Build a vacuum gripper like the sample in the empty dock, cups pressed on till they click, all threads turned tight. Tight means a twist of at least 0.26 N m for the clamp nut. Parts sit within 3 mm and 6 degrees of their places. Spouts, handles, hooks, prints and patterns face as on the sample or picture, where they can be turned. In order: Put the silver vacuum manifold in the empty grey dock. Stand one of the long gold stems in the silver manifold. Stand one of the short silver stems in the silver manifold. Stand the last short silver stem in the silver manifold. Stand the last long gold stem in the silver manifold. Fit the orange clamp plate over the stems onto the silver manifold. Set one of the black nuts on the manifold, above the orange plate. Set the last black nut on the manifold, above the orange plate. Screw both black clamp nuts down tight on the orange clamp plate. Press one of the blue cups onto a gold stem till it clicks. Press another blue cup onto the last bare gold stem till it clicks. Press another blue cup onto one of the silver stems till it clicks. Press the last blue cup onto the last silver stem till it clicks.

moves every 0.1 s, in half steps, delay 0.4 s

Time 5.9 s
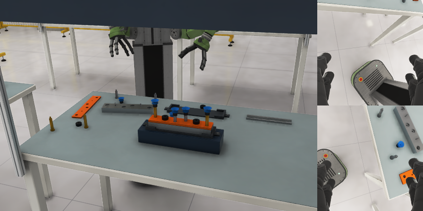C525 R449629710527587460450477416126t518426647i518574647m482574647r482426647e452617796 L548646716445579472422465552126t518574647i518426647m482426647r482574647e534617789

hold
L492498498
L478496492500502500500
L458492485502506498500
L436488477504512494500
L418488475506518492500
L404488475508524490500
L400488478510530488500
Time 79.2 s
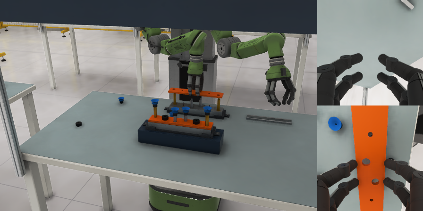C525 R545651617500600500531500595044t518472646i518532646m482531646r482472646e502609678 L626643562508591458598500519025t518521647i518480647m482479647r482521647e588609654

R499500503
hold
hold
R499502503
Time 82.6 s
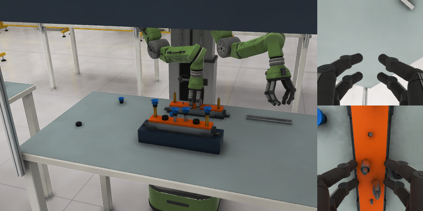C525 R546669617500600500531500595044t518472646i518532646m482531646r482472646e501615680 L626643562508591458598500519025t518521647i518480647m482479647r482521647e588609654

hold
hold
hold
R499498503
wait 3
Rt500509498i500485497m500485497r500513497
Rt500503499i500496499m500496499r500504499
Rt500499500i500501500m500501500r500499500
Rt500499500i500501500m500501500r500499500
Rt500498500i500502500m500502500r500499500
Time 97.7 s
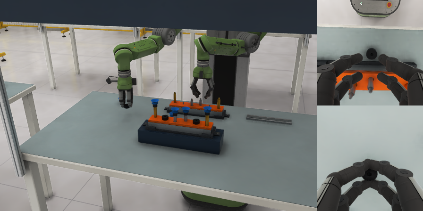C525 R461666615500600500507500600000t520497645i518503644m482502644r482497645e509596676 L554662631500600500595500468025t518521647i518480647m482479647r482521647e617609675

L503500501
L503506503
L506518504
L509532505500502500500
L509546505
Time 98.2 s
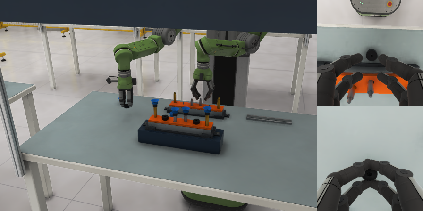C525 R462666615500600500507500600000t520497645i518503644m482502644r482497645e509596676 L554664631500600500595500468025t518521647i518480647m482479647r482521647e617610675

L506548504
L505538502
L503522501
hold
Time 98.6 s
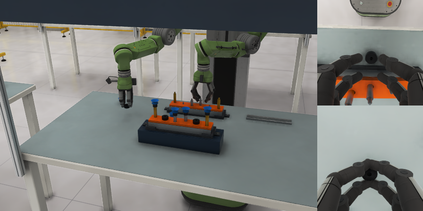C525 R461666615500600500507500600000t520497645i518503644m482502644r482497645e509596676 L555668631500600500595500468025t518521647i518480647m482479647r482521647e618611676

L503500501500500500500
hold
hold
Lt500495500i500505500m500505500r500495500
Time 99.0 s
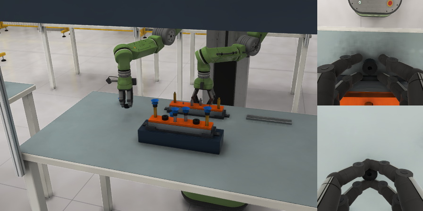C525 R461666615500600500507500600000t520497645i518503644m482502644r482497645e509596676 L556676631500600500595500468025t518521647i518480647m482479647r482521647e619613676

hold
Rt499520488i500472482r500529481 Lt500495500i500505500m500506500r500494500
Rt499521487i500471481m500472481r500529480 Lt500495500i500505500m500506500r500494500
Ri500471480m500471480r500530480 Lt500495500i500505500m500506500r500494500
Rt498520488i500472482m500473482r500528481 Lt500495500i500505500m500506500r500494500
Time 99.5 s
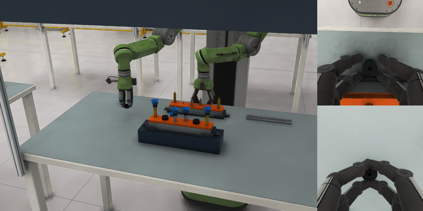C525 R461666615500600500507500600000t520497645i518503644m482502644r482497645e509596676 L556676631500600500595500468021t518519647i518481647m482481647r482519647e619613676

Ri500473482 Lt500495500i500506500m500506500r500494500
Lt500495500i500506500m500506500r500494500
Lt500495500i500506500m500506500r500494500
Lt500497498i500506497m500506497r500493497
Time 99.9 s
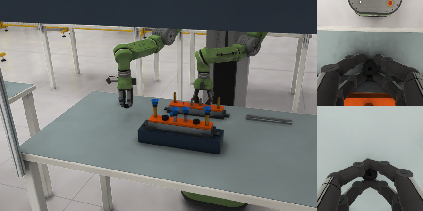C525 R461666615500600500507500600000t520497645i518503644m482502644r482496645e509596676 L556676631500600500595500468009t518512647i518487647m482488647r482512647e619613676

Lt500483491i500524486m500525486r500475486
Lt500473483i500538473m500539472r500461472
R510496502 L501494502t500469480i500542467m500542466r500457466
R522488505500498500500 L501478502i500538470r500460468
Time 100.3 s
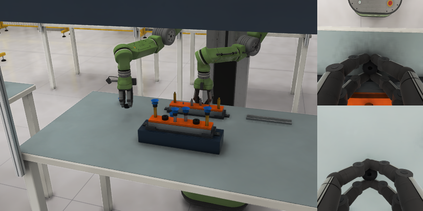C525 R461666615500600500507500600000t520497645i518503644m482502644r482496645e509596676 L556676631500600500595500468000t518507647i518492648m482493648r482508648e619613676

R543478507500496500500 L504456498500504500500m500539468
R570466508500494500500i500472482 L507434492500516500500
R592456513500492500500t499523485i500469478m500469478r500532477 L510426482500532500500
R608450514500492500500t499526483i500465474m500466474r500535473 L510430473500548500500r500459467
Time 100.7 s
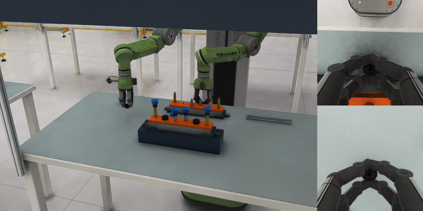C525 R462665615500600500507500600000t520497645i518503644m482502644r482497645e509597676 L555676631501600500595500468000t520503645i518497644m482498645r482503645e619613676

R617450515502492499500t498528480i500463470m500463470r500538469 L512440468500558500500
R619452514502490499500 L513446466500560500500t498472480
R619454514502490499500 L512448464500562500500
R619458514501490497500i500463471 L511448466500562500500
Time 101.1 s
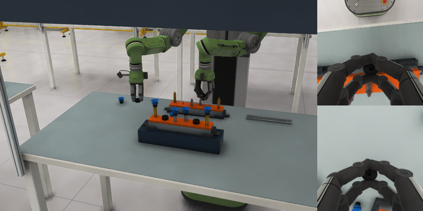C525 R478658617499600499502501600000t520497645i518503644m482502644r482496645e518600682 L556662629500600500588500452000t520503645i518498644m482498644r482504646e618610675

R619460514501490497500 L513450466500562500500
R617464515501490497500 L512454468500558500500
R605474513502492499500e518496511 L510464473499552498500e494462483
R582488511502494499500 L508478479497540499500
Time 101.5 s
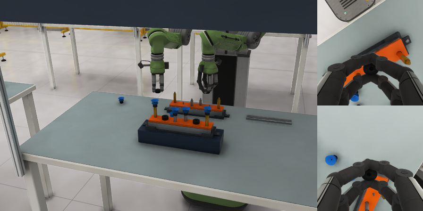C525 R503648620499600499495501600000t520497645i518503644m482502644r482496645e530601690 L559650621500600500558500419000t520503645i518498644m482498644r482504646e616603671

R554502508 L504494485498526501500
R527514505501498497500 L502510495500512500500
R508514503 L502514499
R501508502 L501510502
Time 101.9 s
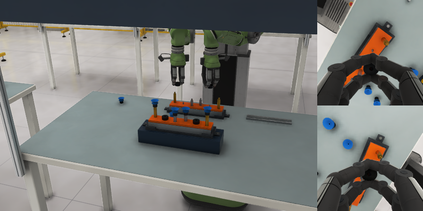C525 R525641623499600500488500599000t520497645i518503644m482502644r482496645e539600696 L561642614500600500521500402000t520504645i518497644m482498644r482504646e615595667

hold
hold
hold
R501514502 L502514504t498473482i500536473m500536472r500461470e500516500
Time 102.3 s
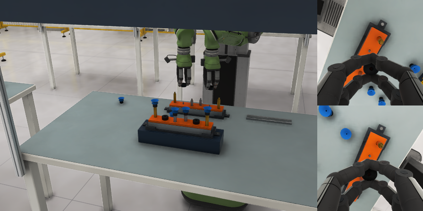C525 R531644623500600500487500599000t520496645i518503644m482502644r482496645e541602697 L561644613500600500513500401000t520503645i518498644m482498644r482504646e615595667

R500534500 L502534504500502500500t498475484i500533476m500534475r500463473
R498556501 L501558506
R498570501 L498570505
R500572504 L501572506t498474482i500535474m500536473r500462470
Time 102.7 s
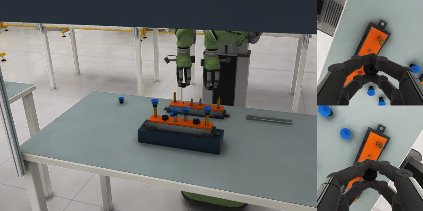C525 R531644623500600500487500599000t520497645i518503644m482502644r482496645e540602697 L561644613500600500513500401000t520504645i518498644m482498644r482504646e615595667

R501556502 L502554504t498471479i500538470m500539469r500459466
R503536503 L502536504
R503520503 L501520502
R501512502 L501512502m500538469
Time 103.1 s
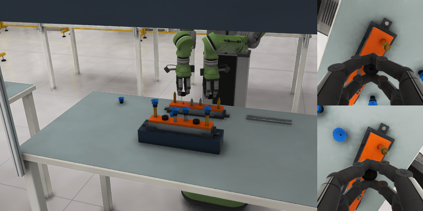C525 R530657623500600501487499599000t520496645i518503644m482502644r482496645e540609698 L561657614500600500512500401000t520504646i518498644m482498644r482504646e615601667

R500510500 L503510501
L502506499
R500500500500508500500 L502502499498508501500t498473482i500534474m500536473r500461470
R500498500498546501500m500464471 L502500499498546501500t498478487i500528482m500529481r500468478
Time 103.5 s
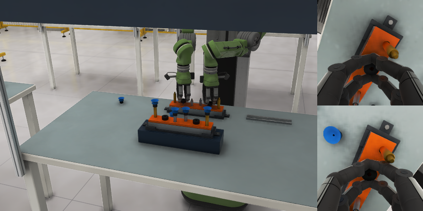C525 R530665623500600500487500599000t520496645i518503644m482502644r482496645e541612699 L561665614500600500512500401000t520505646i518498644m482499644r482504646e616605668

R500498500498588501500 L503498501500588500500t498475485i500531479m500532478r500465475
R500498500500610500500 L503498501500608500500t498476485i500530480m500531478r500466476
R500498500500614500500 L503498501500612500500t498475484i500531478m500532476r500465474
R500498500500614500500 L500498500499614498500t498472481i500534474m500536472r500461470
